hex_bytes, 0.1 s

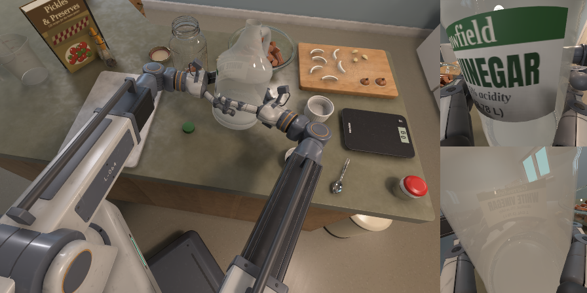R 63 513 451, -74 6 67, 64 36 68, 126, tips 0 -75 145, 12 78 142, -12 95 135. L 52 521 465, 99 6 -14, -14 -5 -99, 126, tips 0 87 139, 12 -67 148, -12 -63 149. Camera 667, 1 88 47, 100 -1 0

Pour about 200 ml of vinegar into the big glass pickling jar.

85076183981E7B98B500080080080080080080080080080087C83F78580E7D872A0DB800800800800800800800800800
